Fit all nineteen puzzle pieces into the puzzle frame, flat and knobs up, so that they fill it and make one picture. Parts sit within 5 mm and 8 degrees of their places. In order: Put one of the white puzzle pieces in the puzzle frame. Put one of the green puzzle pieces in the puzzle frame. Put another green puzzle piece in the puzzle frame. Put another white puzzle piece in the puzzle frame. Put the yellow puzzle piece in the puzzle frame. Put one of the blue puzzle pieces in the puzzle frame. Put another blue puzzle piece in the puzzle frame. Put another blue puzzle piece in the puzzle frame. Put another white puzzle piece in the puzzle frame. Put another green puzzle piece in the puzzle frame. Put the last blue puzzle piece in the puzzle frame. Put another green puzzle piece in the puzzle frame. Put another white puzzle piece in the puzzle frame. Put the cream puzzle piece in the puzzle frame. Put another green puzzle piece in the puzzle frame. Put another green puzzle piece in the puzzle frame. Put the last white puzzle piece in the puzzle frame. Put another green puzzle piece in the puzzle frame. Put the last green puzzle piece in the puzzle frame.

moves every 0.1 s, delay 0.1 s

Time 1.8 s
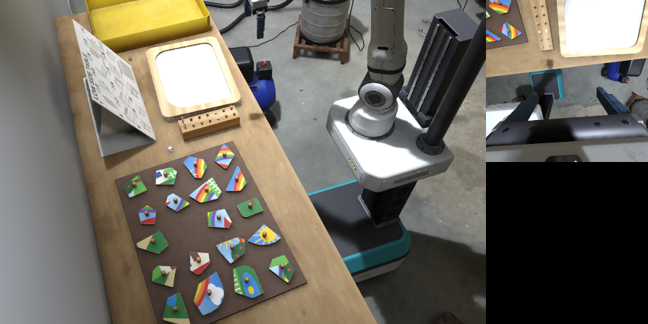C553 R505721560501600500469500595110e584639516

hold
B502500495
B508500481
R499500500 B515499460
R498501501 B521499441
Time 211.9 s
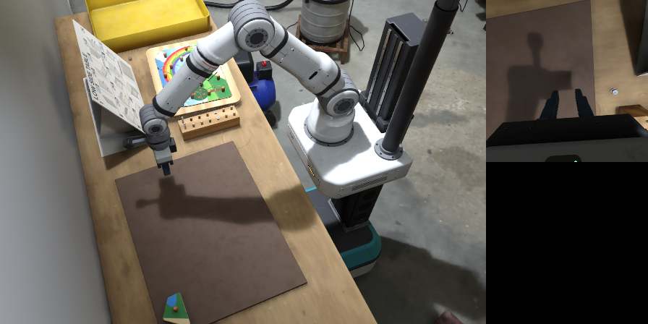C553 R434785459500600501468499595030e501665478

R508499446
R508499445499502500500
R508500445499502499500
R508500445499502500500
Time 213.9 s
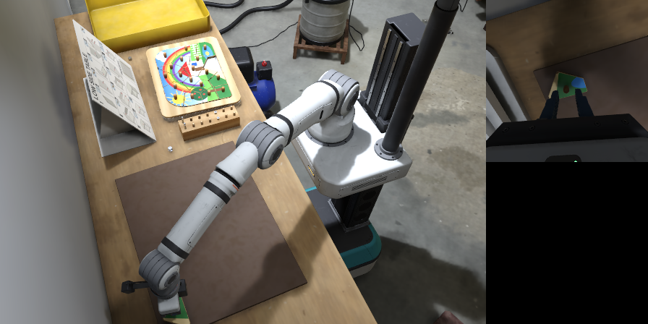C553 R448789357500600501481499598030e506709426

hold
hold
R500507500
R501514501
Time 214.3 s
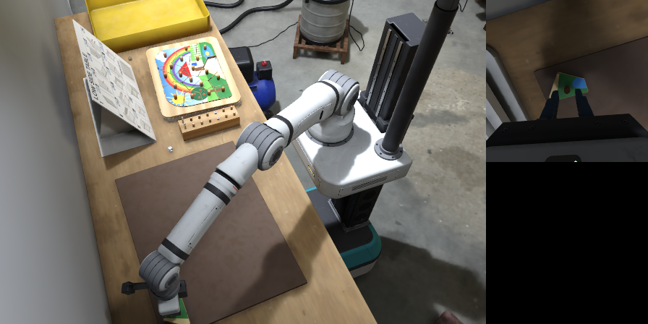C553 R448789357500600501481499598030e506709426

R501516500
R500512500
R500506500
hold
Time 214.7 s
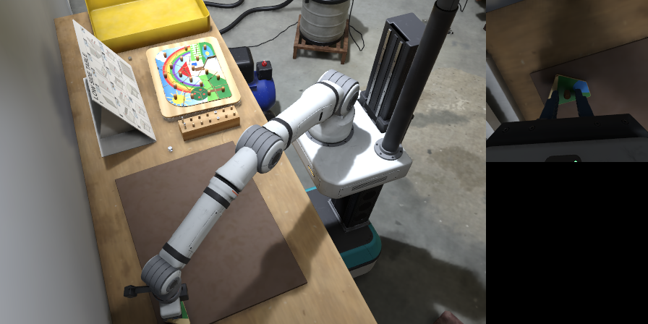C553 R448795357500600501481499598030e505711425

R500500500
hold
R500500500499500500470
hold
hold
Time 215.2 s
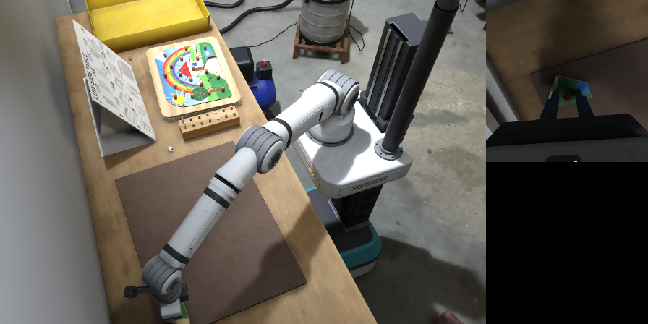C553 R448795357500600500481500598030e505711425

hold
hold
hold
R501498501
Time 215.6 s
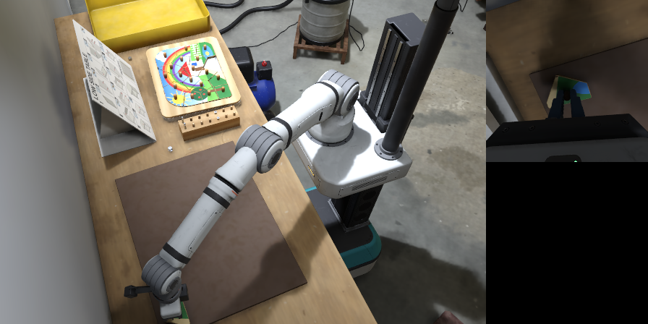C553 R448795357500600500481500598011e505711425

R501492501
R500483501
R500472502
R501465506
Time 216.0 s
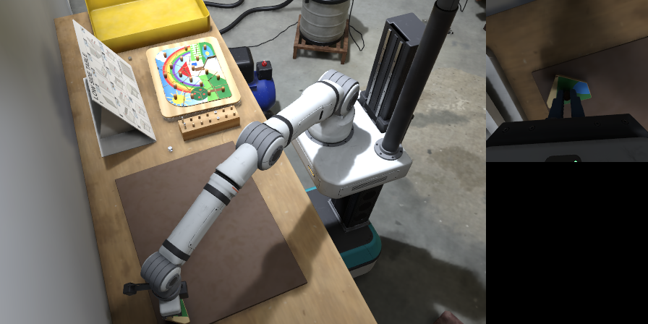C553 R448790357500600500481500598011e506708426

R502460516
R502459528501501500500
R502469541
R503483550
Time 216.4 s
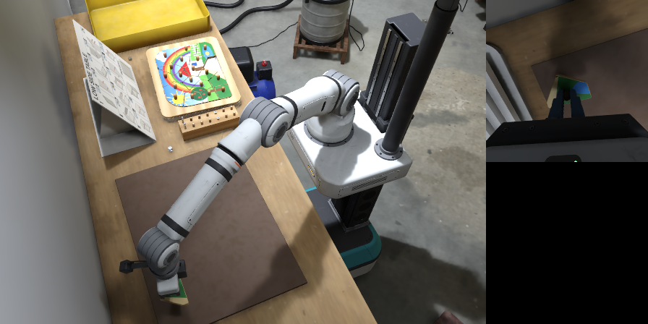C553 R448774366500600500482500598011e508694432

R504493554500501500500
R504497555
R504499555
R503500555501501499500
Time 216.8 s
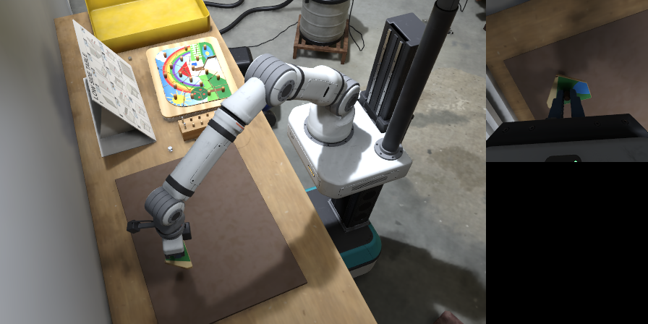C553 R450771389500600500483500599011e511674446

R503500556
R504499556
R504499555
R503500555500501500500
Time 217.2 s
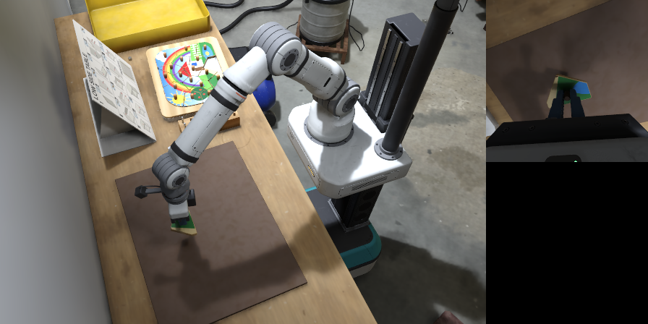C553 R453771417501600500484500599011e515660463

R503500555
R504500555501501500500
R504500555
R503500556
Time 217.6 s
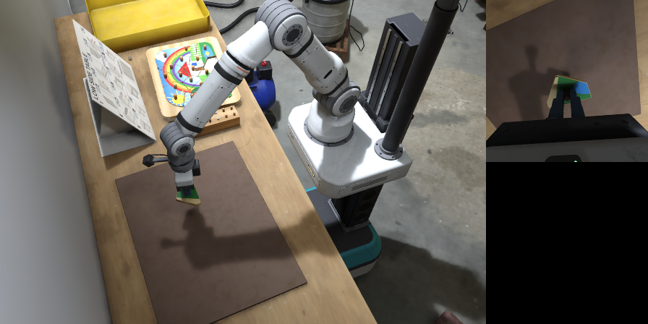C553 R454771441501600500485500599011e518653475

R503499556
R503499555501501500500
R503500555
R504500555
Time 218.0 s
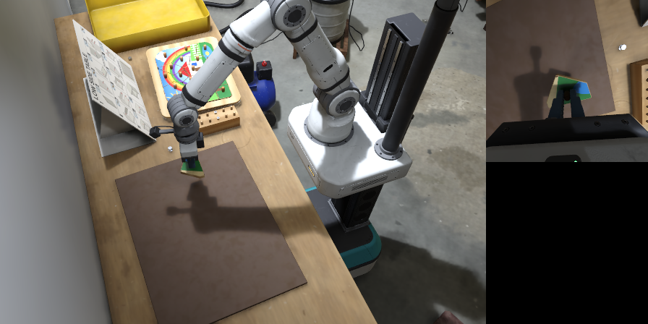C553 R456771465501600500486500599011e522649486

R503500556500501500500
R503500556
R503500555501501500500
R503500555
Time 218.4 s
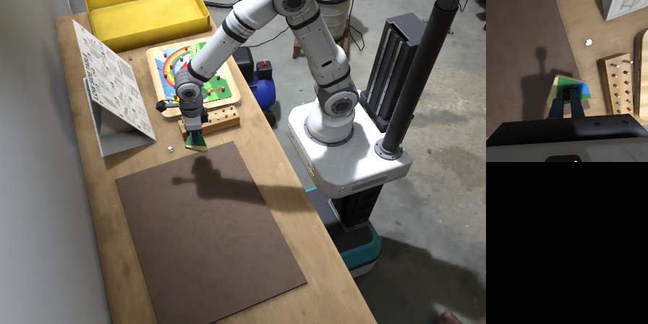C553 R458771487501600499487501599011e524647494

R503499555
R503499556501501500500
R503500556
R503500556
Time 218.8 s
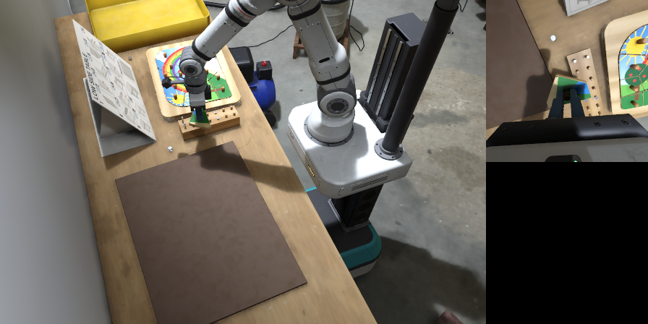C553 R460771514501600500488500599011e525646505

R502500556
R502500556501501500500
R503500556
R503499556
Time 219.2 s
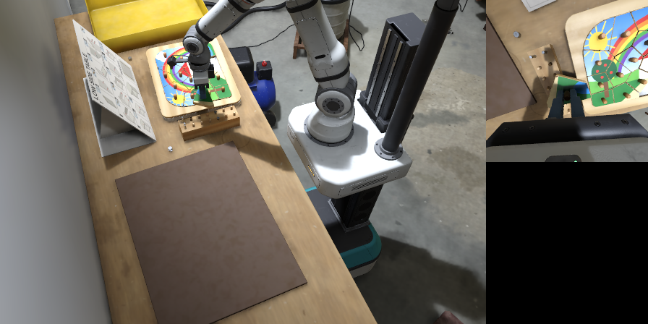C553 R462771538500600500489500599011e525648515

R503500556500501500500
R502500556
R502500556501501500500
R503500555
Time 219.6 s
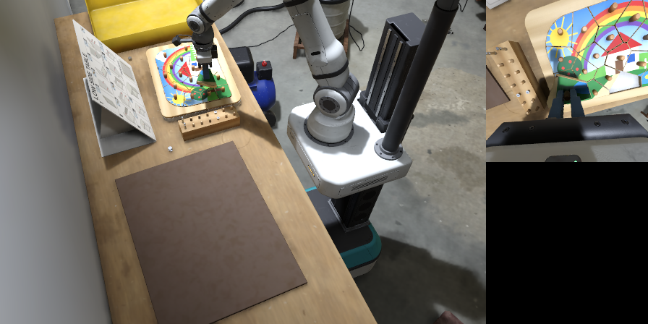C553 R464771563500600499490501599011e523651526

R503500555
R502500556501501500500
R502504555
R503509551
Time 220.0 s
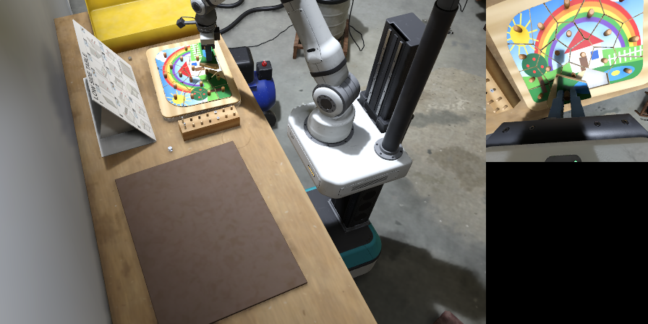C553 R465772587501600500491500600011e521656538

R502517539
R501522527500501500500
R501522514
R500518506
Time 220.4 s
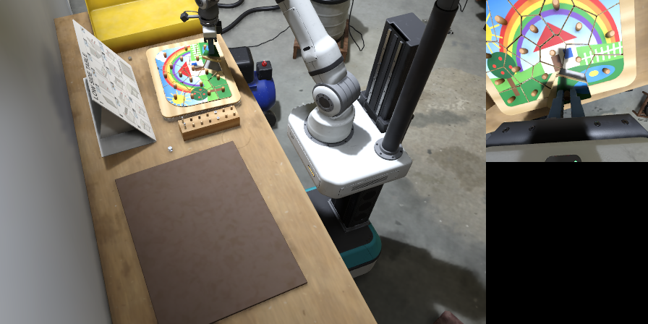C553 R466781600501600499492501600011e518664548

R500509501
R500502500
hold
hold
R500505500
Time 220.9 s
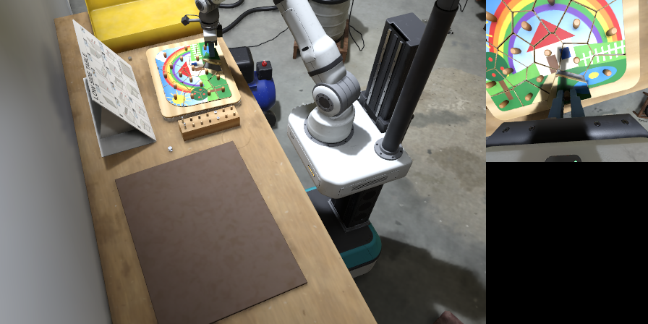C553 R466783600501600500492500600011e517665549

R500511500501500500500
R500515500
R500515499
R500513499
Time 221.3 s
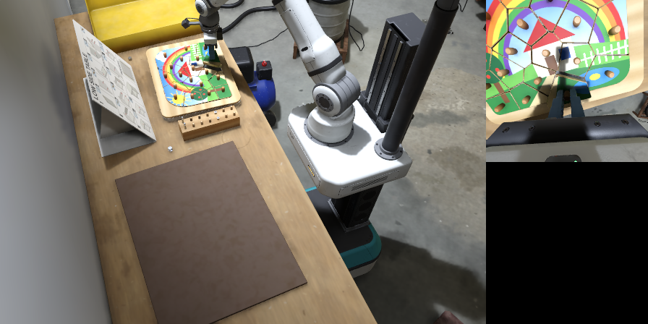C553 R466788600501600501492499600011e515667550

R500510500
R501508500
R501507500
hold
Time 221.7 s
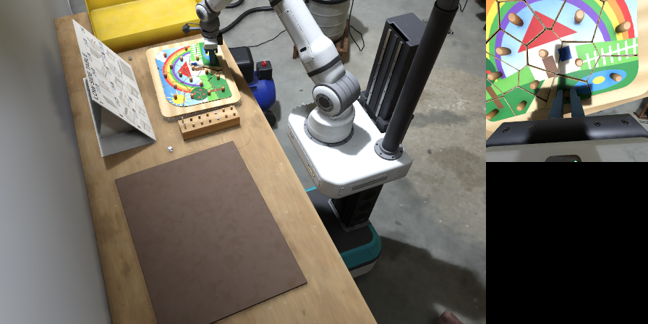C553 R467792600501600501492500600011e514669552

hold
hold
R500500500500500500523
hold
hold
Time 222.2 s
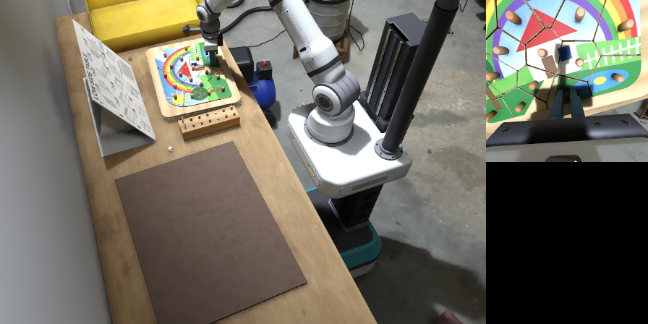C553 R467793600501600500492500600015e514669552

hold
hold
hold
R500496501
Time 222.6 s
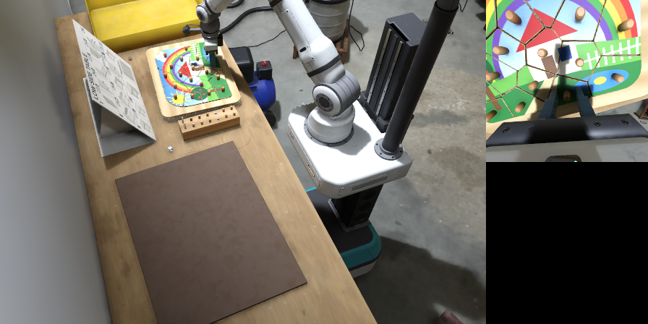C553 R467793600501600500492500600034e514669552

R500490500
R500482500
R500475499
R501468497
